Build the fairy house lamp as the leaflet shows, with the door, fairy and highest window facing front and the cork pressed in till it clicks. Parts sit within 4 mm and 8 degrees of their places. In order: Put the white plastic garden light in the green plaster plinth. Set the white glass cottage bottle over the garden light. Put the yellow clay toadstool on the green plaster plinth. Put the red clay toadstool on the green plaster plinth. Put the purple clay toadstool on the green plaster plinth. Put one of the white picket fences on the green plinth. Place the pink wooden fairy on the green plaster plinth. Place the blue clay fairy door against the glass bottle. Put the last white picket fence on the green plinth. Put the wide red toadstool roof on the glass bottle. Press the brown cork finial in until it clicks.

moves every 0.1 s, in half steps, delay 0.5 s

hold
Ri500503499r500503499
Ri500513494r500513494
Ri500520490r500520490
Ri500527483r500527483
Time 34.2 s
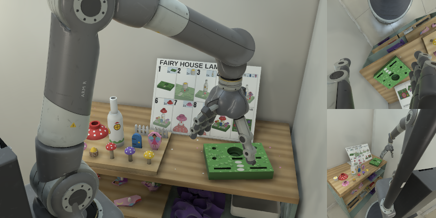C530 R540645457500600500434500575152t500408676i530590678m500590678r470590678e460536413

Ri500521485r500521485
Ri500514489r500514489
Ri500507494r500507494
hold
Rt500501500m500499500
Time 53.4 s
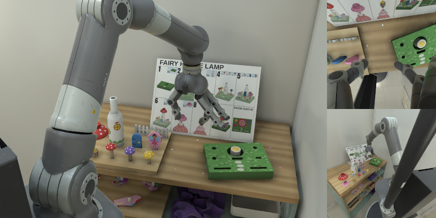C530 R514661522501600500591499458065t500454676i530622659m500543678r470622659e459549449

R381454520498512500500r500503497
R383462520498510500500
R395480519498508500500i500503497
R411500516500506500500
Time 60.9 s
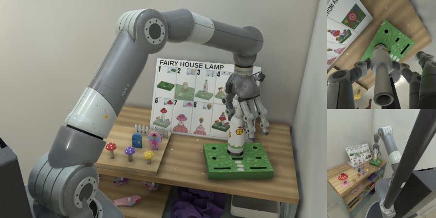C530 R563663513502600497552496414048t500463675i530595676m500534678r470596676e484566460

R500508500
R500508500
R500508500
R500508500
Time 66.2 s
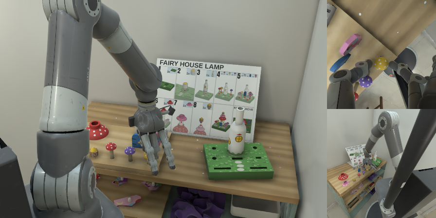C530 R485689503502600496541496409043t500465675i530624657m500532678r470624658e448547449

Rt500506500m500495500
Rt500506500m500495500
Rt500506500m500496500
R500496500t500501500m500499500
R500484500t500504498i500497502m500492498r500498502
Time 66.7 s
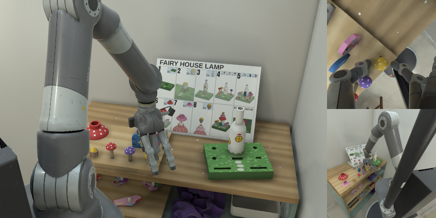C530 R485689503502600496541496409042t500466676i530625657m500532678r470624657e448547449

R504472500t500508497i500493506m500485495r500493506
R522464505500502500500t500511496i500493506m500482494r500493506
R547460513500506500500i500492506r500492506
R580468523500510502500t500512497i500492506m500483495r500492506
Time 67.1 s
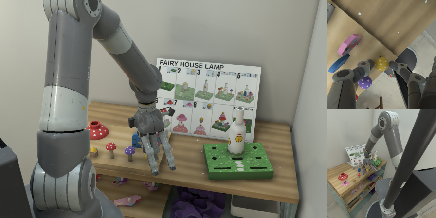C530 R485689503502600496541496409034t500471676i530625657m500529678r470624657e448547449

R608476529500514502500i500492506r500492506
R622482532500518500500i500492505r500492505
R625486534500518500500i500492505r500492505
R625492534500518500500i500492505m500482494r500492505
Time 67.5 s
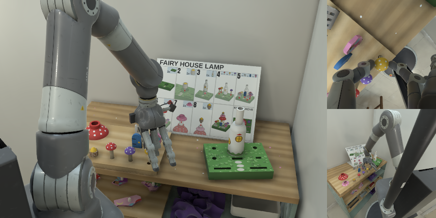C530 R488682504502600497540496408032t500472676i530618663m500527677r470618662e449545446

R622496532500518498500i500492505r500492505
R610502529500514498500
R592508524502512498500
R561514516
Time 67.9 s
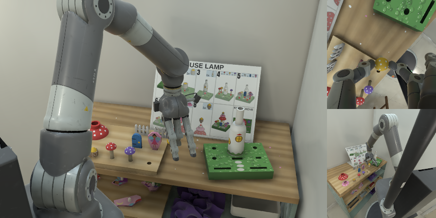C530 R512677510501600496529496404032t500472676i530608670m500527678r470608669e459552455

R531516508502504500500
R510510503
R502502502502500498500
hold
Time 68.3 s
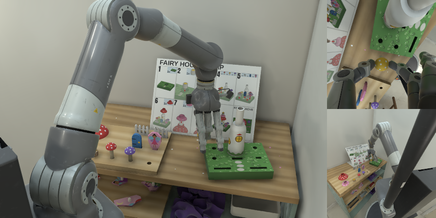C530 R538677517500600495517495402032t500472676i530599675m500527678r470600675e472564464

hold
hold
R500504500
R500508500498500498500
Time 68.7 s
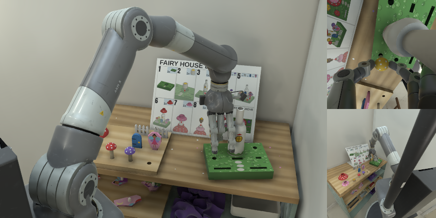C530 R544680519500600496514496401032t500472676i530599675m500527678r470599675e475567466

R500512500
R500512500498500500500
R500510500
R500510500
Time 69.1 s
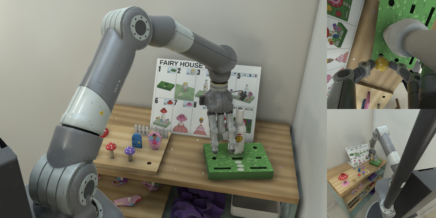C530 R544680519501600496515496401032t500472676i530599675m500527678r470599675e475567466

R500510500
R500510500
R500510500
R500510500
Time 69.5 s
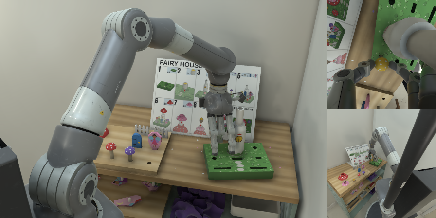C530 R544682519501600495515494401032t500472676i530599675m500527678r470599675e475569467

R500510500
R500508500
R500506498
hold
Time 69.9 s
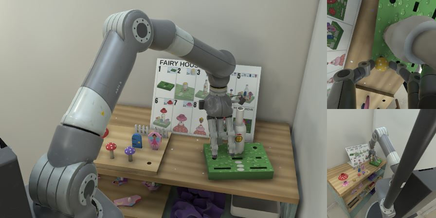C530 R544685519501600495515494401032t500472676i530599675m500527678r470599675e475570468

hold
hold
R500500500t500506499m500491498
Rt500499500m500499500
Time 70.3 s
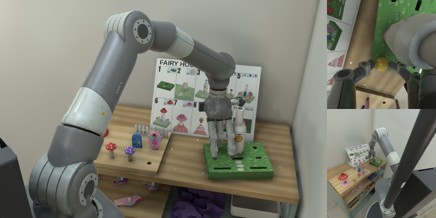C530 R544686519501600495515495401032t500472676i530599675m500527678r470599675e476570468

Rt500499500m500501500
R500500500t500497500m500503500
Rt500497500m500504500
R500498500t500493500i500507496m500506500r500507496
R500486500i500514491m500503500r500514491
R498472500t500496500i500515491r500515491
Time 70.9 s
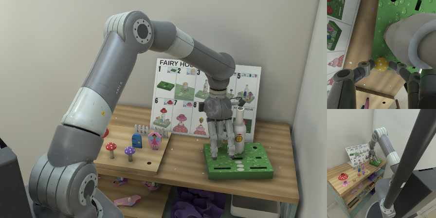C530 R544686519501600495515495401035t500470676i530599675m500529678r470599675e476570468

R490458499500498500500i500514490r500514490
R476448498500494502500i500513490r500512490
R439450494500490504500r500509492
R407460492500486504500i500506495r500506495
R387474492498482504500
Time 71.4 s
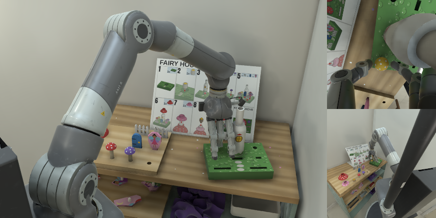C530 R544684519501600495514495401046t500464676i530608670m500534678r470608670e475569468

R381484490496480504500
R379494490496480504500i500501499
R379498490498480506500
R379502490498478506500
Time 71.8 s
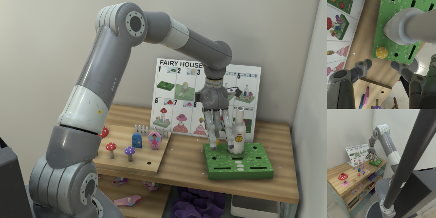C530 R535674518500600495520496402047t500464676i530623659m500534678r470622659e467559461

R379502490496478506500
R379502490496478506500i500502498
R379504490496478506500
R381508490496480506500
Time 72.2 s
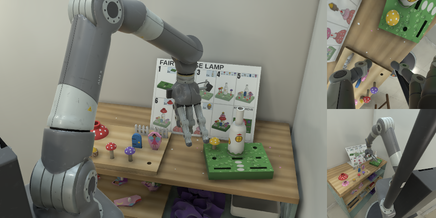C530 R508671516498600494535495406047t500464676i530624658m500534678r470624657e455550453

R383510490496482504500
R397512491498484504500
R415516494498488504500
R446518496498494502500
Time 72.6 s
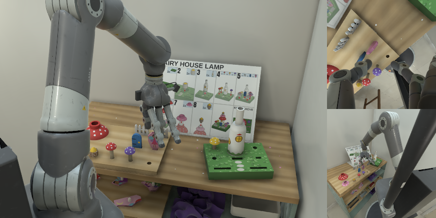C530 R481671514495600492551496414047t500464676i530623659m500534678r470624657e447546446

R472518498500496502500
R488510499
hold
hold
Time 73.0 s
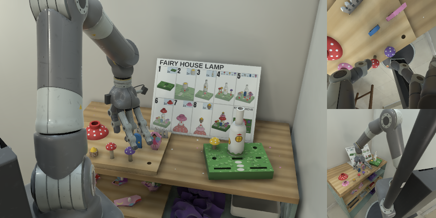C530 R456674512494599490562496422047t500464676i530623659m500534678r470624657e441544444

R502510500
R502520500
R502526500
R500530500
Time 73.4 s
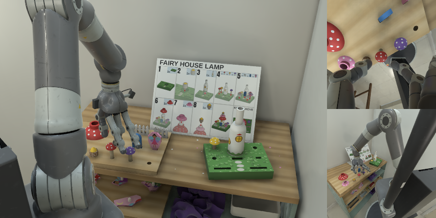C530 R450677511493599489564496423047t500464676i530623659m500534678r470624657e440545445

R500528500
R500522500
hold
R500502500
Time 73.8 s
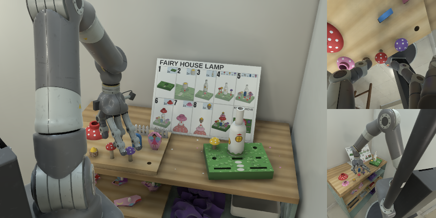C530 R451680511493599489564496423047t500464676i530623659m500534678r470624657e440546447

hold
R502500500
hold
hold
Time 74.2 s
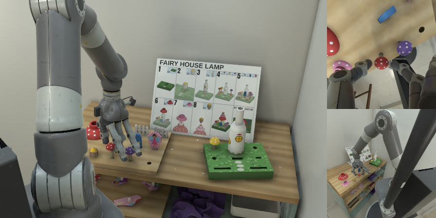C530 R451685511493599489564496423047t500464676i530623659m500534678r470624657e440548450

R500500500t500506499i500502498m500495500
R500502500
Rt500506500m500495500
Rt500505500m500495500
Rt500505500m500495500
R500496500t500501500m500499500
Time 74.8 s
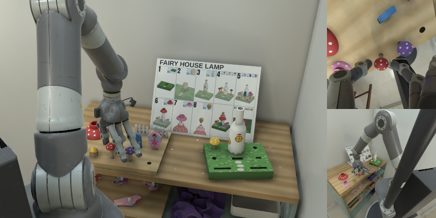C530 R451685511493599489564496423046t500464676i530623659m500534678r470624657e440548450

R500486500t500504499i500501499m500492498r500498502
R502470500t500508497i500497502m500485495r500493506
R506450498t500511496i500493505m500482493
R518436497i500493506m500483494r500492506
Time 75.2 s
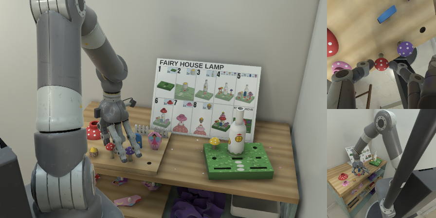C530 R451686511493599489564496423035t500470676i530622660m500528678r470624657e440548450

R552430495498498500500t500512497i500495503m500483495r500492506
R586434494498496500500i500498502r500492506
R610452493498496500500i500497502r500492505
R622472490498496500500i500493504m500482494r500492505
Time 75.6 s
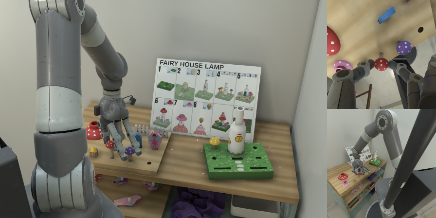C530 R451681512493599490564496423032t500471676i530618663m500527678r470620661e440545446

R626486490500496500500i500494503r500493504
R626496492500496500500i500496502r500493504
R626500490500496500500i500495503r500494503
R626504490500496498500i500494503r500495502
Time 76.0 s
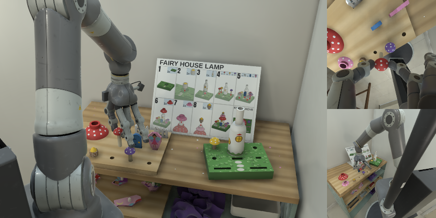C530 R465666510493599489565496424032t500472676i530610669m500527678r470611668e445542440

R626506490500494498500
R626508490r500496502
R626516492500496500500i500497501r500496502
R620524490
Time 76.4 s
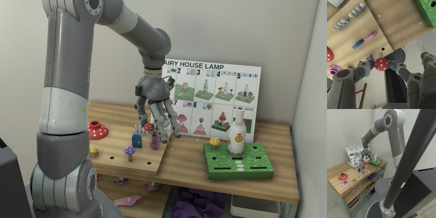C530 R493664508493599489568497427032t500472676i530603672m500527678r470602673e454545444

R602534491502498498500
R578542493502498498500
R544538497
R518530499
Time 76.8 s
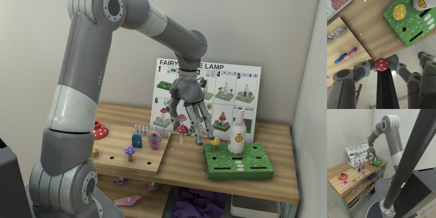C530 R521665506493599488570496429032t500472676i530597675m500527678r470597675e466552452

R504514502
R498504500
hold
hold
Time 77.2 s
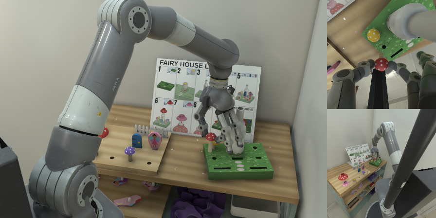C530 R542673504493599488572497430032t500472676i530595676m500527678r470595677e477561458

R500500500
R500504502
R500508502
R500510500
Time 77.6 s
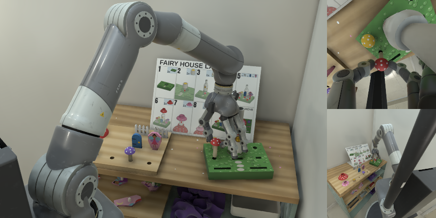C530 R543676504494599488572496430032t500472676i530595676m500527678r470595677e478561458

R500510500
R500510500
R500510500
R500510500
